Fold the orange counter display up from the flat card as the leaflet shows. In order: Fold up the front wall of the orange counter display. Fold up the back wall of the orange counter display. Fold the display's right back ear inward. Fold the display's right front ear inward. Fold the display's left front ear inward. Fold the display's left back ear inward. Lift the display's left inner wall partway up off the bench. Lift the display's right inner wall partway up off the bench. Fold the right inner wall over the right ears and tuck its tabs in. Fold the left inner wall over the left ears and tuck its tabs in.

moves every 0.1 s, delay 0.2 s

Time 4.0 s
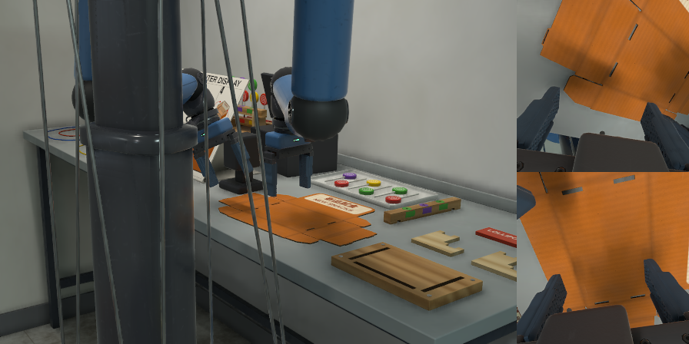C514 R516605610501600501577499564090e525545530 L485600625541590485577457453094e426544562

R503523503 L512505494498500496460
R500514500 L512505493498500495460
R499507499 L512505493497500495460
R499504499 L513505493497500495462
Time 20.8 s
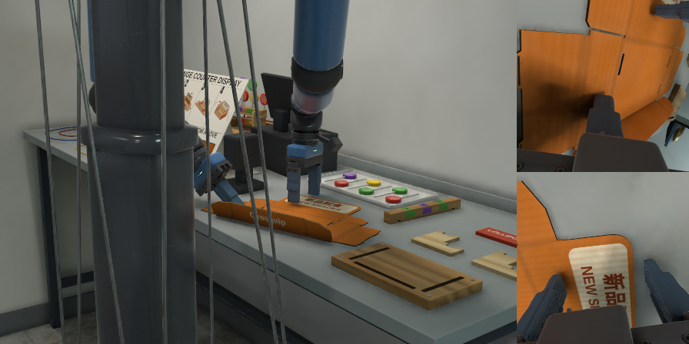C514 R527616642499600495554505584090e526530571 L489615620565567464554426461000e432545570

hold
R497502497
R494501492
R493501491
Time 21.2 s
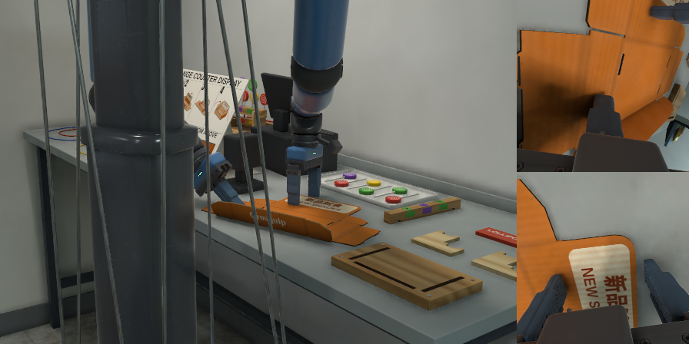C514 R526617642499600496554504584090e526531570 L489615620565566464554425461000e432545571

R495501494500500502500
R495499494502499507500
R495496494504500511500
R494494495503505509500
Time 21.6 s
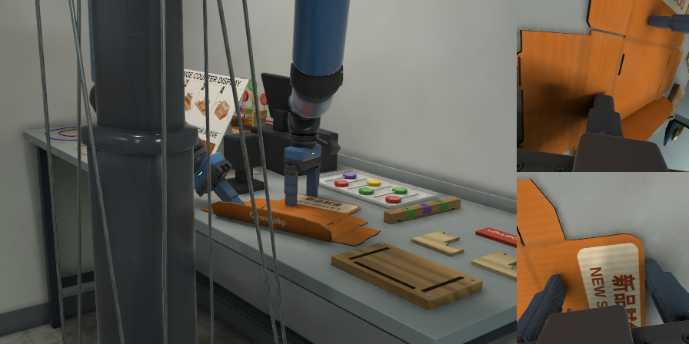C514 R525616640496600499554503584091e527534564 L489615620565566463554425461000e432545571

R492493495499508505500
R492487494496506505500
R492481492496502506500
R491478488497499506500
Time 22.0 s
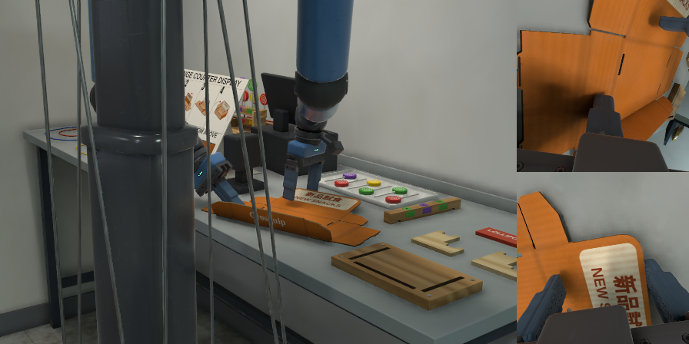C514 R524611640487599504562504579091e528536560 L489615620565566463554425461000e432545571

R489476485497499506500
R487477482497499505500
R486479480
R486480480500499501500 L500511500502499502500
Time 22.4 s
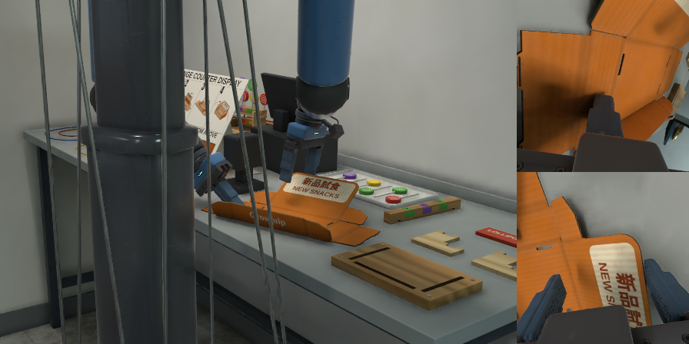C514 R521599635482598503560509579090e528539554 L489615620565566463554425461000e432545571

R486482479503499500500
R485488475505498499500
R482495472506498497500
R478501470506499496500
